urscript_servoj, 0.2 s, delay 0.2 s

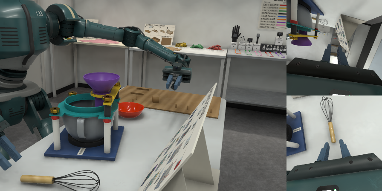R joints 70 74 -98 119 -135 32 38, 465 -258 64, 58 32 -75, 48 -88 1, 32. L joints 75 58 -93 59 -7 66 -103, 584 305 182, 34 -91 -25, 94 35 1, 20. Torso joints 345. Base. Camera 1096 -540 439, -58 76 -29, 79 62 4
servoj([1.2190, 1.2938, -1.7082, 2.0821, -2.3577, 0.5647, 0.6577]) # right
rq_move(180) # right
servoj([1.3162, 1.0041, -1.6240, 1.0233, -0.1245, 1.1453, -1.8004]) # left
rq_move(209) # left
set_torso([0.345])
set_base([0.000, 0.000, 0.0000])

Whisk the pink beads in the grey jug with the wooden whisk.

servoj([1.5453, 1.2874, -1.6223, 2.0114, -1.6800, 1.2439, 0.2342]) # right
servoj([1.3161, 1.0031, -1.6240, 1.0217, -0.1245, 1.1456, -1.8007]) # left
set_base([0.000, 0.000, 0.0001])
